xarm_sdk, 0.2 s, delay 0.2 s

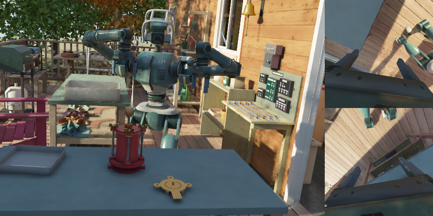R 409 -71 337, 0 0 -100, 0 100 0, 110. L 419 359 300, 0 0 -100, -75 -66 0, 110. Base. Camera 2058 608 587, -94 -25 -24, -28 96 7
right.set_servo_cartesian([408.6, -70.6, 336.6, -180.0, 0.2, 180.0])
right.set_gripper_position(850)
left.set_servo_cartesian([419.2, 359.0, 300.1, -179.8, 0.1, -49.0])
left.set_gripper_position(850)
base.move(0.0, 0.0, 0.0)

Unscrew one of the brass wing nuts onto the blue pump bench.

right.set_servo_cartesian([410.6, -70.9, 335.6, -180.0, 0.0, 180.0])
left.set_servo_cartesian([421.3, 358.8, 299.3, -180.0, 0.2, -49.0])
base.move(69.5, -7.1, 1.3)
